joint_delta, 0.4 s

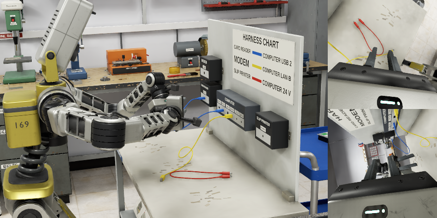R joints 99 72 -107 120 -141 -13 -42, 479 -127 1091, 54 84 0, 0 0 -100, 31. L joints 55 13 -39 100 65 -96 -11, 468 -19 975, 14 -57 -81, -95 -30 4, 31. Torso joints 369. Base. Camera -10 -1727 1514, 25 94 -25, 96 -26 -4

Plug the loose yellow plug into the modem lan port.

R499499500498500498500500 L479480470467561512337500 B500500500
